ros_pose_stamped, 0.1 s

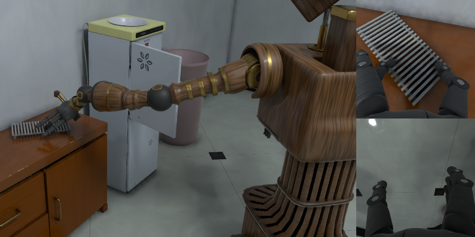R 579 -237 326, 0 0 -100, 0 100 0, 126, tips 0 -75 145, 23 74 147, 0 74 147, -23 74 147. L 433 954 527, 43 55 -72, 78 -62 0, 87, tips 0 52 145, 23 -99 132, 0 -53 147, -23 -99 132. Camera -1276 931 1349, 87 -27 -42, -26 -96 7
right_pose: {position: {x: 0.5787, y: -0.2371, z: 0.3255}, orientation: {x: 0.000, y: 1.000, z: 0.001, w: 0.000}}
right_gripper: {position: 0.1261}
right_thumb: {thumb_x: 0.0000, thumb_y: -0.0753, thumb_z: 0.1451}
right_index: {index_x: 0.0230, index_y: 0.0736, index_z: 0.1467}
right_middle: {middle_x: 0.0000, middle_y: 0.0736, middle_z: 0.1467}
right_ring: {ring_x: -0.0230, ring_y: 0.0736, ring_z: 0.1467}
left_pose: {position: {x: 0.4329, y: 0.9536, z: 0.5274}, orientation: {x: -0.835, y: -0.403, z: -0.336, w: 0.165}}
left_gripper: {position: 0.0870}
left_thumb: {thumb_x: 0.0000, thumb_y: 0.0522, thumb_z: 0.1447}
left_index: {index_x: 0.0230, index_y: -0.0992, index_z: 0.1322}
left_middle: {middle_x: 0.0000, middle_y: -0.0525, middle_z: 0.1466}
left_ring: {ring_x: -0.0230, ring_y: -0.0993, ring_z: 0.1321}

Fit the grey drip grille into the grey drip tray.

right_pose: {position: {x: 0.5790, y: -0.2368, z: 0.3253}, orientation: {x: 0.000, y: 1.000, z: 0.000, w: 0.000}}
left_pose: {position: {x: 0.4425, y: 0.9393, z: 0.5209}, orientation: {x: -0.815, y: -0.445, z: -0.323, w: 0.183}}
left_gripper: {position: 0.0861}
left_thumb: {thumb_x: 0.0000, thumb_y: 0.0532, thumb_z: 0.1448}
left_index: {index_x: 0.0230, index_y: -0.1027, index_z: 0.1291}
left_middle: {middle_x: 0.0000, middle_y: -0.0508, middle_z: 0.1466}
left_ring: {ring_x: -0.0230, ring_y: -0.1023, ring_z: 0.1293}
